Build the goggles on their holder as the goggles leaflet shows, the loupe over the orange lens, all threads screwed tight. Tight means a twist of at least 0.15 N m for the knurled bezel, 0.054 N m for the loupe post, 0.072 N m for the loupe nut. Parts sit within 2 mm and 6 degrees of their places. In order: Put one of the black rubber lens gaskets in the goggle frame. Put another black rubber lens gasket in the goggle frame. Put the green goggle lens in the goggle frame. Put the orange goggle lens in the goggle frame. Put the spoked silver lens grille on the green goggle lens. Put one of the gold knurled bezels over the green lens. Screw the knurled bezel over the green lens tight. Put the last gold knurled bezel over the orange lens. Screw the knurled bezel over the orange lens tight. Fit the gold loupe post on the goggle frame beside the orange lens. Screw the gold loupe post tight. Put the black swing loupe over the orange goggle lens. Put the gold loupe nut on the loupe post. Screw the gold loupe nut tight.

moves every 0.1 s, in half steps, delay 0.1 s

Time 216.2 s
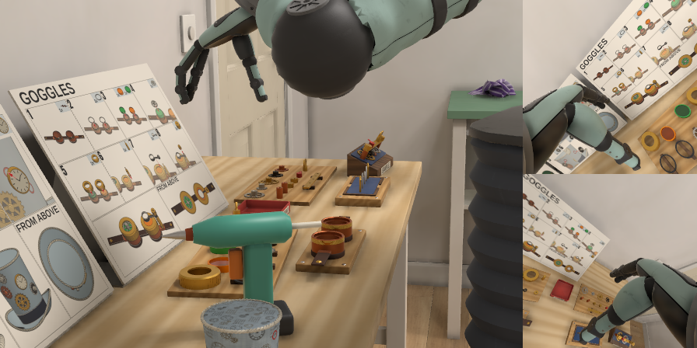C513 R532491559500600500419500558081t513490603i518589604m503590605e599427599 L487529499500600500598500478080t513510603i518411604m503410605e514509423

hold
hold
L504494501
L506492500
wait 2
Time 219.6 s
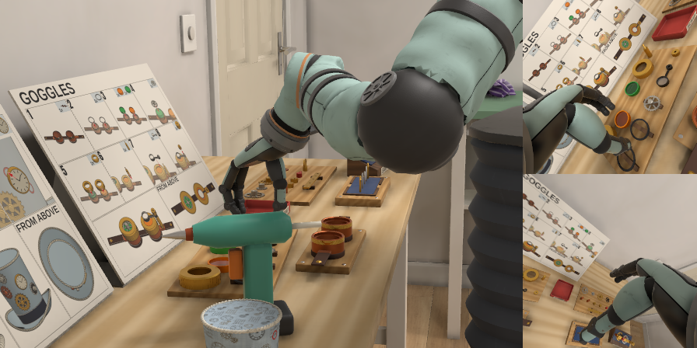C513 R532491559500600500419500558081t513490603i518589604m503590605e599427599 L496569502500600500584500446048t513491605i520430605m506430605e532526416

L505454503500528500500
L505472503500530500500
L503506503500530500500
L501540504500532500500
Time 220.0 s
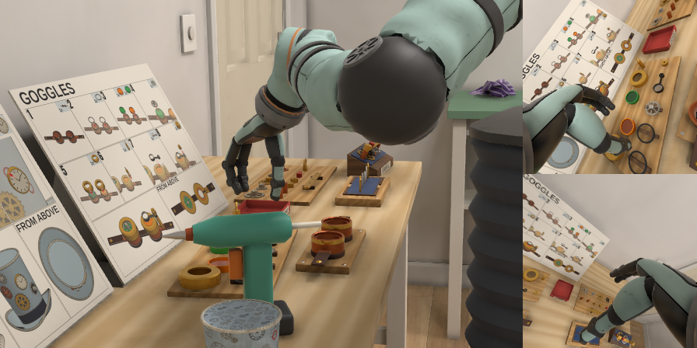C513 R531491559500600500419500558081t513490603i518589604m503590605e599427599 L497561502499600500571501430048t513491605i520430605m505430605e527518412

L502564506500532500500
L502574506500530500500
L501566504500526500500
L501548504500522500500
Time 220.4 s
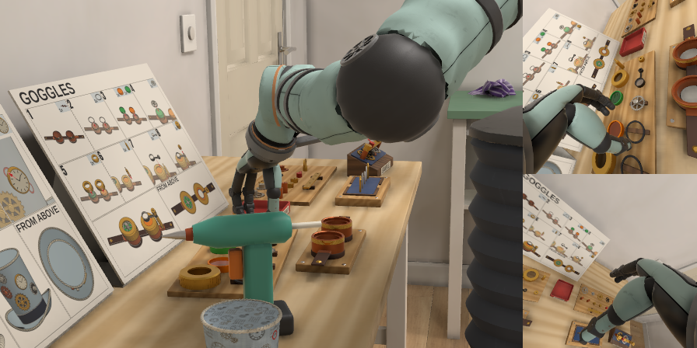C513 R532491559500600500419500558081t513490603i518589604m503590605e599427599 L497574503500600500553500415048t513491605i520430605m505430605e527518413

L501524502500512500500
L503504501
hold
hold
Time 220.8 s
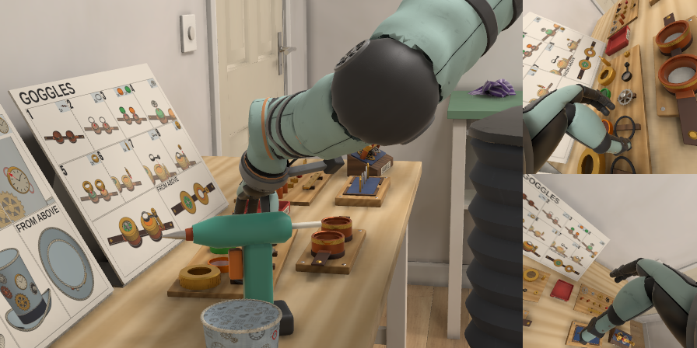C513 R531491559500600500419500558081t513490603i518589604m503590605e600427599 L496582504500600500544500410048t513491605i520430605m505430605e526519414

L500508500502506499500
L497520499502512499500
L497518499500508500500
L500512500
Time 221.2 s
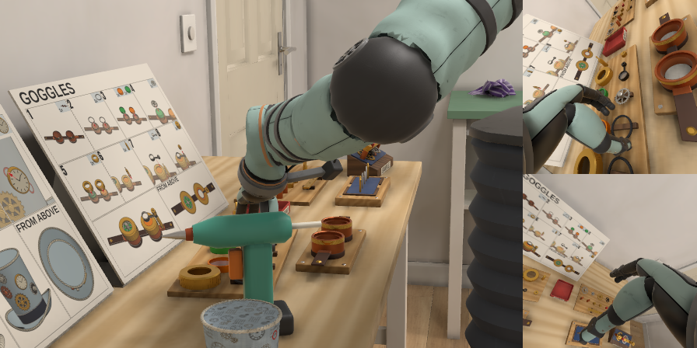C513 R532491559500600500419500558081t513490603i518589604m503590605e599427599 L496584504500600501540501408048t513491605i520430605m505430605e525519415

L503508501
L504506501
L504504501
L502502499
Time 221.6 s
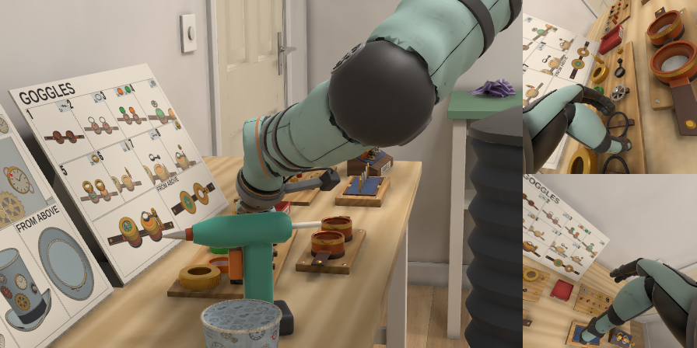C513 R531491559500600500419500558081t513490603i518589604m503590605e600427599 L496587504500600501539501408048t513491605i520430605m505430605e526520416

L502500499
L502500499
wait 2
L503498501
Lt500498499i500503500m500502500
Lt500495500i500505500m500505500
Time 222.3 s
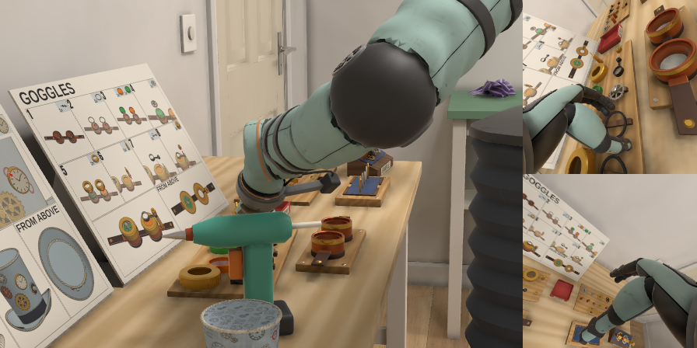C513 R532491559500600500419500558081t513490603i518589604m503590605e599427599 L496588504500600500539500408048t513491605i520430605m505430605e526520416

L502496499i500505500
Lt500495500i500505500m500505500
Lt500495500i500505500m500504500
Lt500496500i500505500m500504500
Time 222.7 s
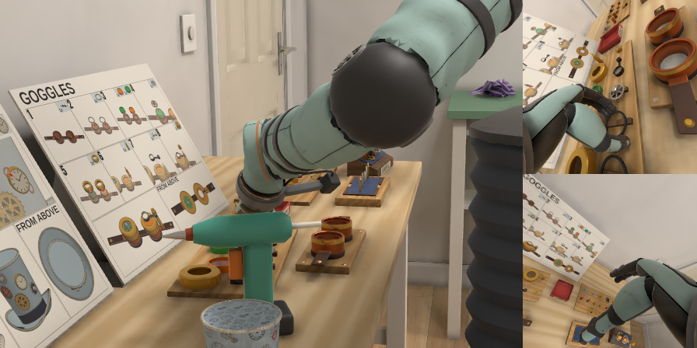C513 R532491559500600500419500558081t513490603i518589604m503590605e599427599 L496588504500600501539500408038t513487605i520436605m505436605e526520416

Lt500499500i500505500m500504500
Li500501500m500500501
Lt500495500m500501500
hold
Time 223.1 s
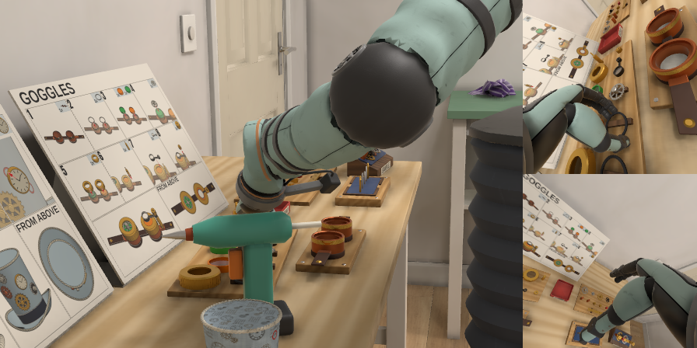C513 R532491559500600500419500558081t513490603i518589604m503590605e600427599 L496588504500600501539501408036t513487605i520439605m505438606e526520416

Lt500494499i500502499m500502499
Lt500494499i500503499
hold
hold
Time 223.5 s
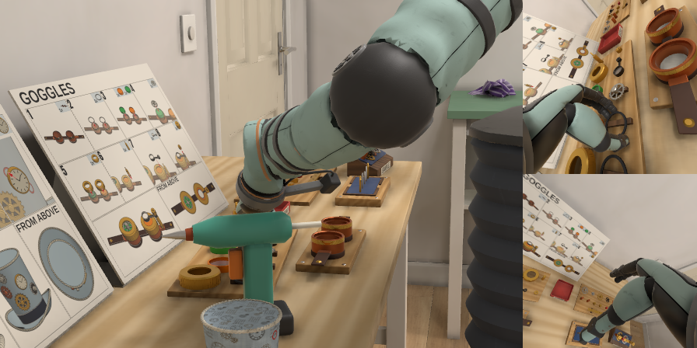C513 R532491559500600500419500558081t513490603i518589604m503590605e599427599 L496588504500600501539501408035t513486605i520439605m505438605e526520416

L503492501
L503486501
L503478501
L502476499
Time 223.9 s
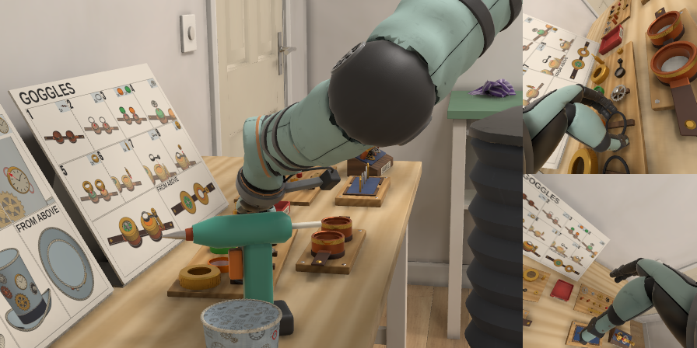C513 R531491559500600500419500558081t513490603i518589604m503590605e599427599 L496586504500600501539501408035t513486605i520439605m505438605e526520416

L502484499
hold
hold
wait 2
L519474507
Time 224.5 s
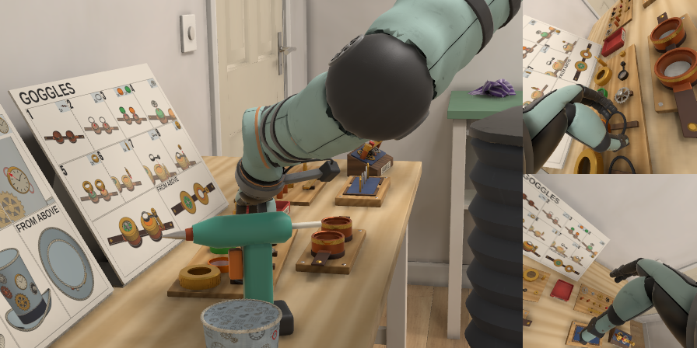C513 R531491559500600500419500558081t513490603i518589604m503590605e600427599 L496584504500600501539501408035t513486605i520439605m505438605e525518415

L538452513
L560456523
L579468532t502495499m500503499
L588474533
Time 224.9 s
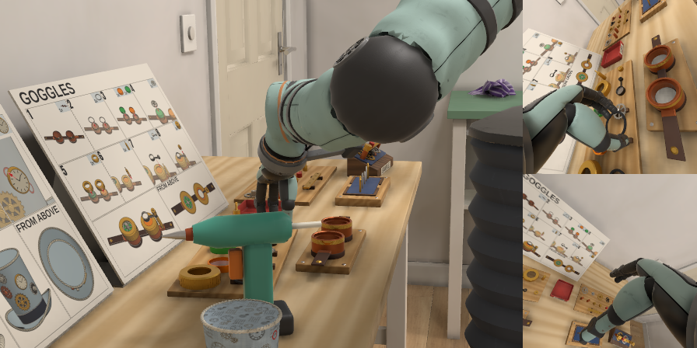C513 R532491559500600500419500558081t513490603i518589604m503590605e600427599 L508575509500600501539501408035t513486604i520439605m506438605e527520415

L584478532
L567494525
L547510517
L526516509
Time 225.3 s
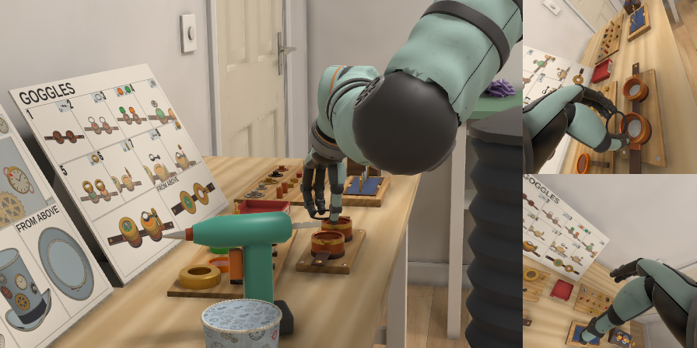C513 R532491559500600500419500558081t513490603i518589604m503590605e599427599 L522575514500600501539501408034t514486604i520439605m506438605e532528419

L509516501498502501500t499495500
L502508499
hold
hold
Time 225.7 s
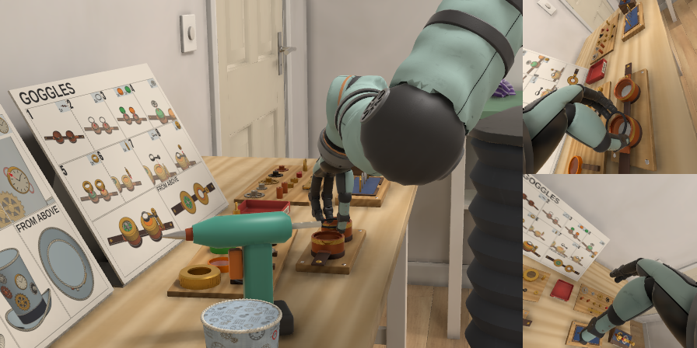C513 R531491559500600500419500558081t513490603i518589604m503590605e599427599 L523577515500600500538500408035t513486605i520439605m506438605e533529419

L496504501502500499500
L492508500502498499500
L496504499
hold
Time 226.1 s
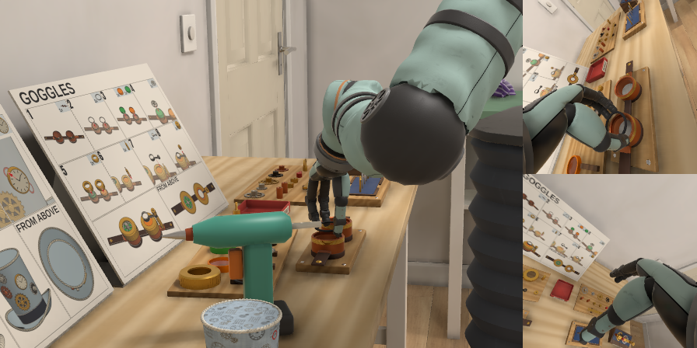C513 R532491559500600500419500558081t513490603i518589604m503590605e599427599 L522578515500600501539500408035t513486605i520439605m506438605e533529419

hold
L503502501
L503506501t500496499i499502500m500502500
Lt500499500i500501500m500501500
Lt500501500i500499500m500499500
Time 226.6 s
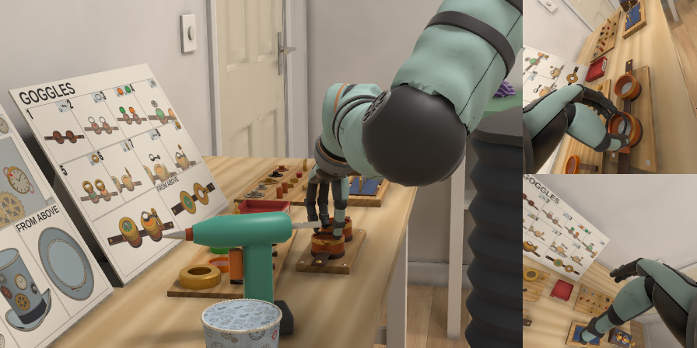C513 R532491559500600500419500558081t513490603i518589604m503590605e599427599 L521580515500600501539500408035t513486604i520439605m506438605e533530419

L502498499t500501500i500499500m500499500
Lt500502500i500498500m500498500
Lt500502500i500497500m500497500
Lt500503500i500497500m500497500
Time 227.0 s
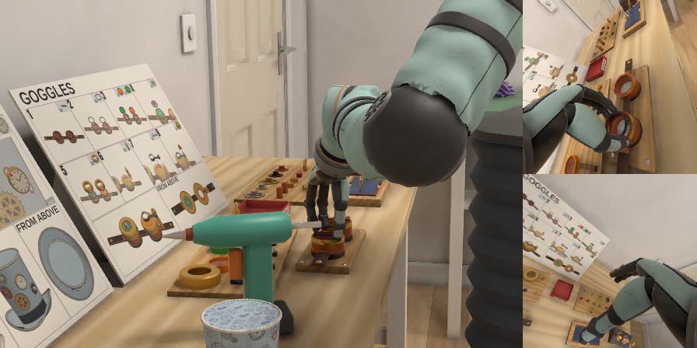C513 R532491559500600500419500558081t513490603i518589604m503590605e599427599 L521580515500600501539500408038t513488605i520437605m506437605e533530419

Lt500501500i500497500m500497500
hold
Li500498500
Lm500499500
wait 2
L504488499
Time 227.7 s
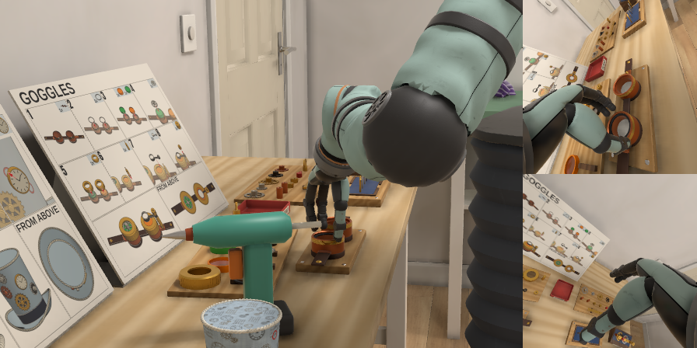C513 R532491559500600500419500558081t513490603i518589604m503590605e599427599 L521580515500600501539500408044t513490605i520433605m506433605e533530419

L504480499
L503476501
L501472502t500502500i500497500m500497500
L499472498500486500500
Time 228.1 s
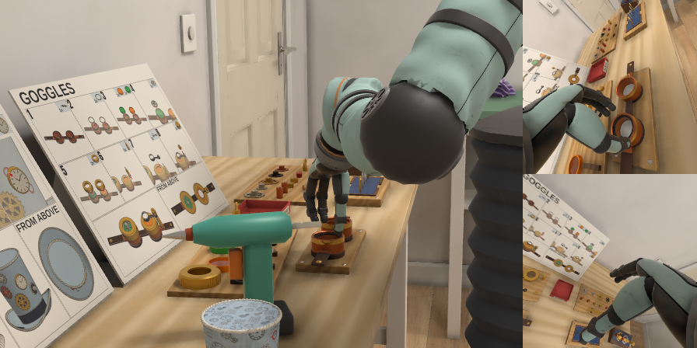C513 R532491559500600500419500558081t513490603i518589604m503590605e599427599 L522577515500600501539501408044t513490605i520433605m506432605e532529419

L496474493500472500500
L491478490500466500500
L488488487498464501500
L484494484498464501500
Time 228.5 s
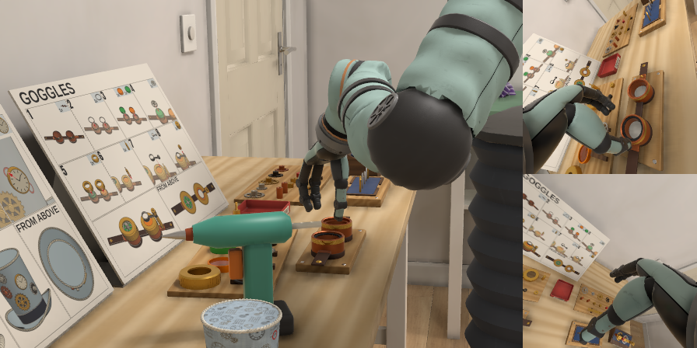C513 R532491559500600500419500558081t513490603i518589604m503590605e599427599 L519571513500600501557500418049t513491605i520430605m506430605e537532419

L482498483500464500500
L482500483501466502500
L481502481499466503500
L481502481498464501500
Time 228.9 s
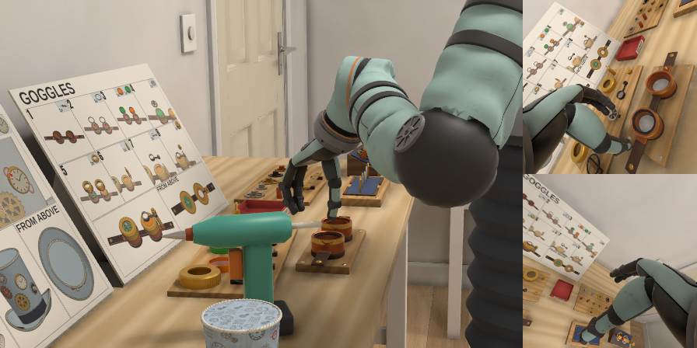C513 R532491559500600500419500558081t513490603i518589604m503590605e599427599 L516571509501600501575500434049t513491605i520430605m506430605e541535420

L482504483500464500500e523518512
L482504483501466502500
L482504483499466503500
L482502483498464501500
